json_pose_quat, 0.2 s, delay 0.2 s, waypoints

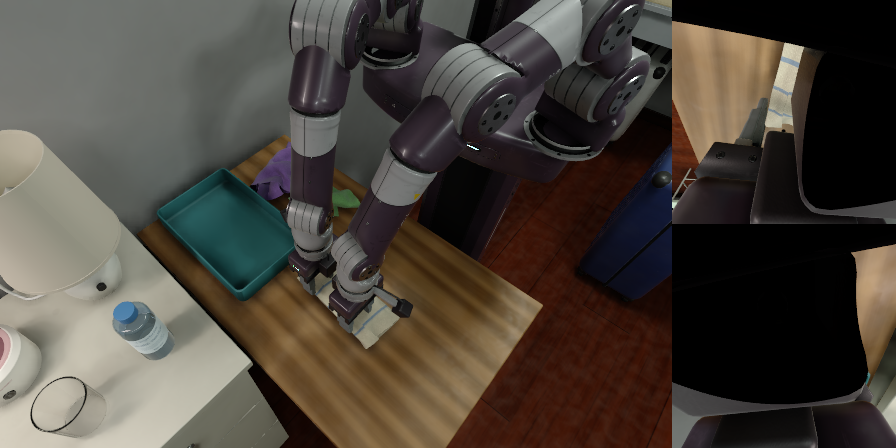R 439 -41 51, -1 0 -100, 100 1 -1, 43. L 447 68 49, -1 0 -100, -100 0 1, 45. Base. Camera 706 275 790, -43 -42 -80, -68 73 -2
{"right": {"position": [0.439, -0.041, 0.051], "rotation": [0.002, -0.705, -0.709, 0.004], "gripper": 0.043}, "left": {"position": [0.447, 0.068, 0.049], "rotation": [0.004, 0.707, -0.707, -0.004], "gripper": 0.045}, "base": [0.000, 0.000, 0.000]}

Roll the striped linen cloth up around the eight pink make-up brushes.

{"right": {"position": [0.437, -0.041, 0.041], "rotation": [-0.001, -0.705, -0.710, 0.002]}, "left": {"position": [0.445, 0.068, 0.040], "rotation": [0.000, 0.706, -0.708, -0.006]}}
